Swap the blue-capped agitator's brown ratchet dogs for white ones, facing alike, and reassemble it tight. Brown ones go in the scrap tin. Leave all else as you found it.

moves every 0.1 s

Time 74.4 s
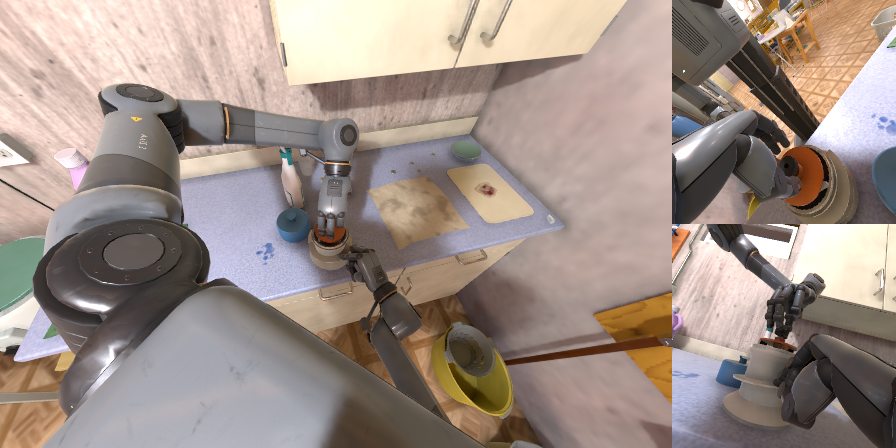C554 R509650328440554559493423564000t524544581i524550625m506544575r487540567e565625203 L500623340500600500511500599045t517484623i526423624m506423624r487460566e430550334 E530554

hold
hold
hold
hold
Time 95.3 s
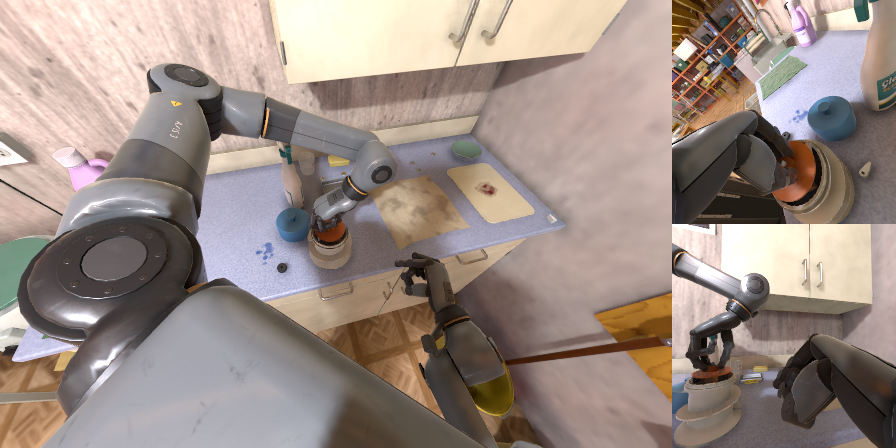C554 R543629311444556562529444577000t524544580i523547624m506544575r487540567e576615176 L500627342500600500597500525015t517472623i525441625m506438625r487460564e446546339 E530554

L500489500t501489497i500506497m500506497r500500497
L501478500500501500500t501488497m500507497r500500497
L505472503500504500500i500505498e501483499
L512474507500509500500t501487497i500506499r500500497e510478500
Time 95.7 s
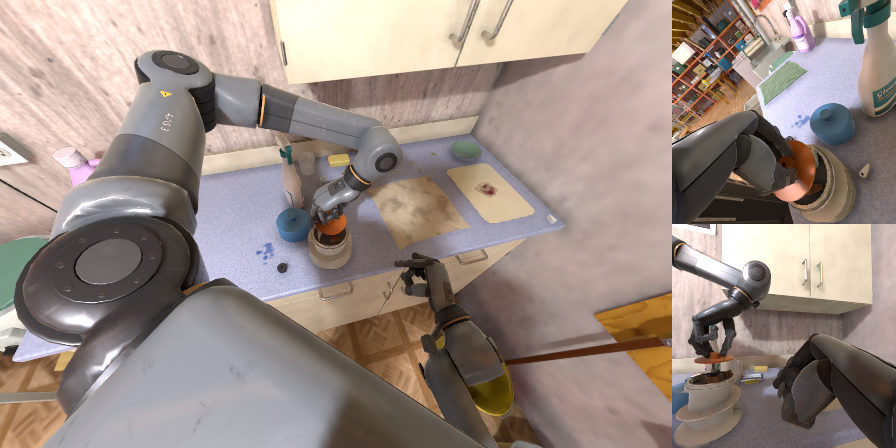C554 R543630311444556562529444577000t524544580i523547624m506544575r487540567e576615176 L500619343500600500597500523014t517471623i525442624m506439624r487460561e446542339 E530554

L526491515500520500500t501488497i500505499e528480502
L538509523500531500500r500499497e542490504
L545521528500538500500t501488497i500506498e544500503
L545529528500542500500t501486496i499507497m500508497r500499498e541506501
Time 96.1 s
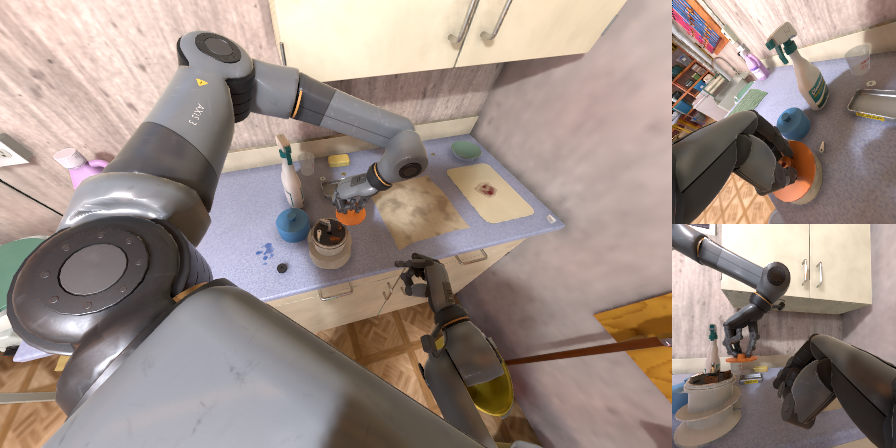C554 R543630311444556562529444577000t524544580i523547624m506544575r487540567e576615176 L517623353500600499596500474014t517471623i525442624m506439624r487459558e461538340 E530554

L537540523500544499500t501484495i499508497r500499499
L529547518501543498500t501483495m500509496r500499499
L520549512501537499500r500499499
L515545508501530499500t502483495r500499499
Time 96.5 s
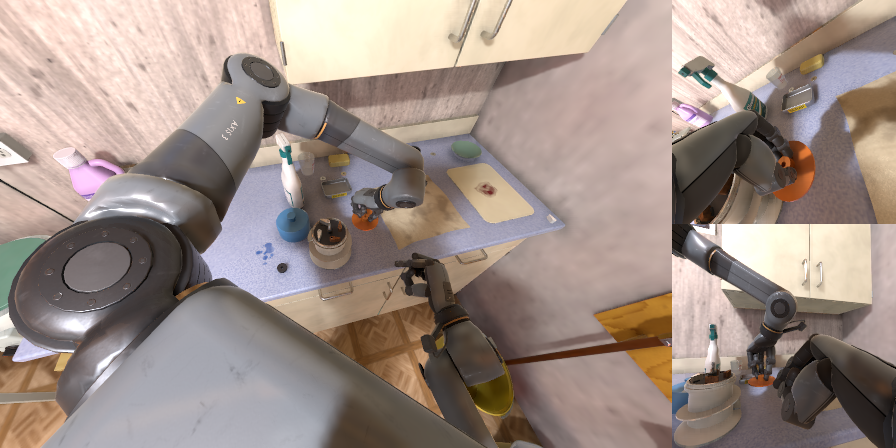C554 R543630312444556562529444577000t524544580i523547624m506544575r487540567e576615176 L528639360499600500570500429014t517471623i524442624m506439624r487458557e472544340 E530554

L509538505500520499500
L504531502500511499500
L501525500
L500520499
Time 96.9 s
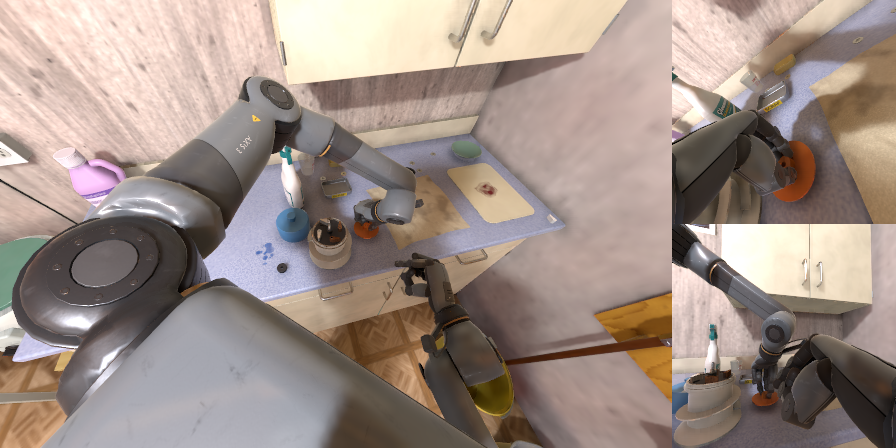C554 R543630311444556562529444577000t524544580i523547624m506544575r487540567e576615176 L531654362499600500554500416014t517471623i524442624m506439624r486457556e475551340 E530554

L499512500t501489497i500504498m500507497
hold
hold
Li500505499
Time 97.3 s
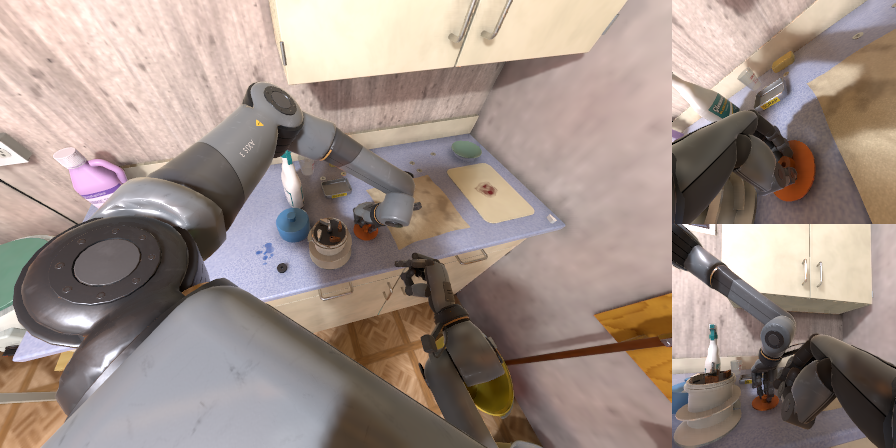C554 R543630311444556562529444577000t524544580i523547624m506544575r487540567e576615176 L531656362500600500554500416014t517471623i525442624m506439624r486457556e476553339 E530554

hold
L500501500500501500500
L500503500
L500504499500500500500
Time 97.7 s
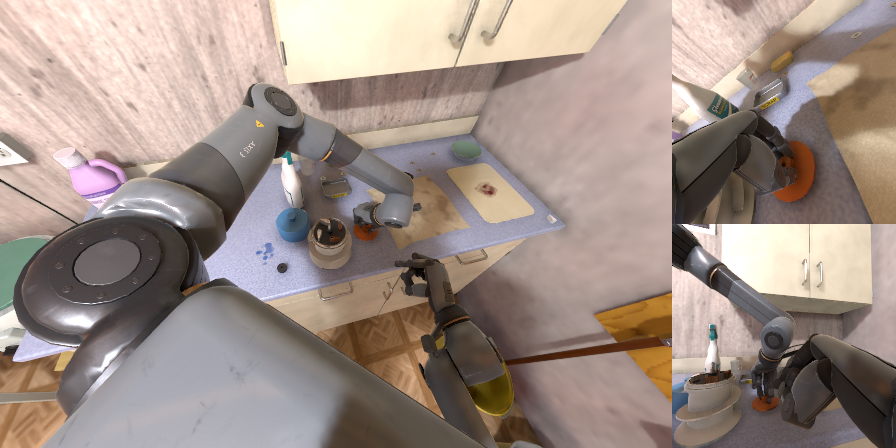C554 R543630311444556562529444577000t524544580i523547624m506544575r487540567e576615176 L531657362500600500554500416014t517471623i525442624m506439624r486457556e476553339 E530554

L500503500
L500503500
L500503500
L500500500t501486496
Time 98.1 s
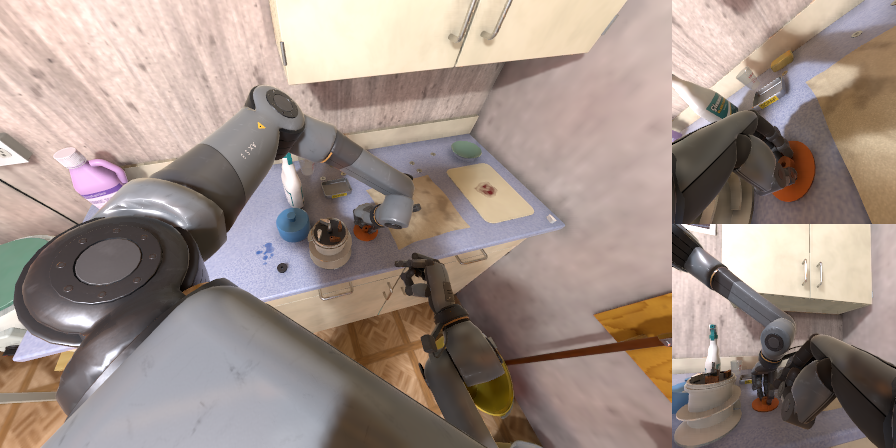C554 R543630312444556562529444577000t524544580i523547624m506544575r487540567e576615176 L531658362500600500554500416014t517471623i524442624m506439624r486457556e477554339 E530554

Lt501485496i500506498m500508497
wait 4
Lt501488497i500504498m500507497
hold
Li500504499
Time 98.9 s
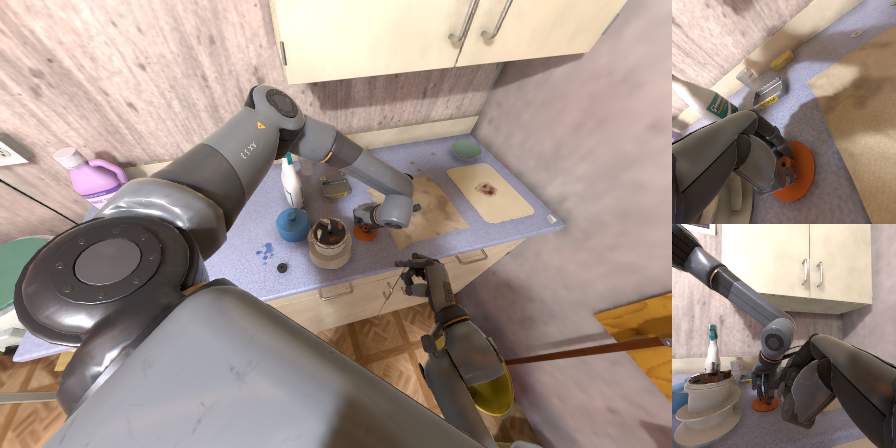C554 R543630312444556562529444577000t524544580i523547624m506544575r487540567e576615176 L531658362500600500554500416014t517471623i525442624m506439624r486457556e476554339 E530554

hold
hold
Lt500494499i500502499m500503499
L499501500500499500500t500499500i500500499m500501500
L499501500500498500500t500501500i500499500m500499500
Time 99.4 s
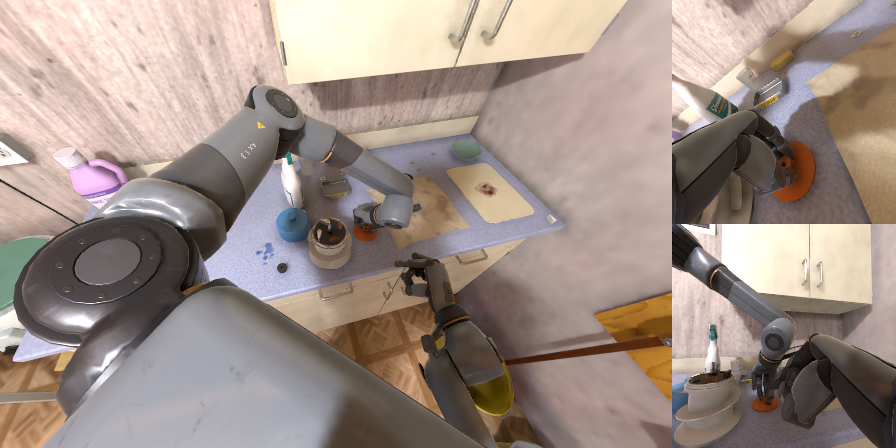C554 R543630312444556562529444577000t524544580i523547624m506544575r487540567e576615176 L531658362500600500554500416015t517472624i525442624m506439624r486457556e476554339 E530554

L500501500500498500500t500501500i500498500m500498500
Lt500502500i500497500m500498500
L500498500500498500500t500503500i500497500m500497500
L500487500t500509500i501489500m500490500r500501504
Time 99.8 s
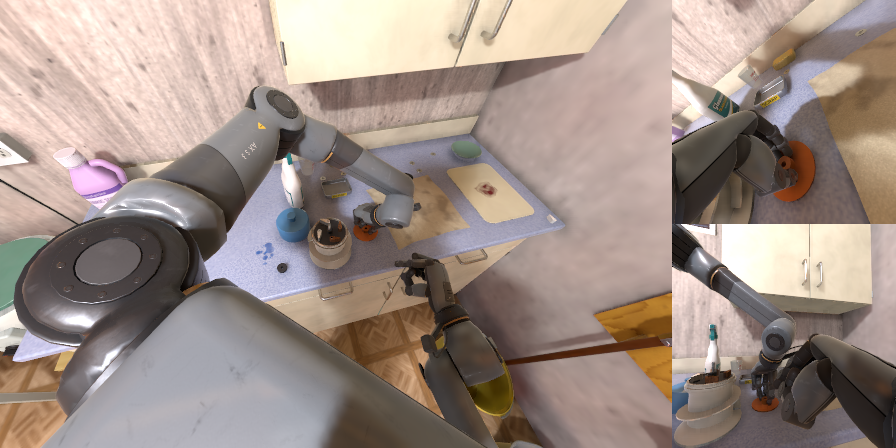C554 R543630312444556562529444577000t524544580i523547624m506544575r487540567e576615176 L531658362500600500556500417019t517473624i525439624m506437624r486457556e477554339 E530554

L500475500500495500500t500512500i501485501m500487500r500501505
L498468498500480500500t500508500r500501505
L497467497500464500500t500503500r500501505
L496473497500454501500i500497500r500501505
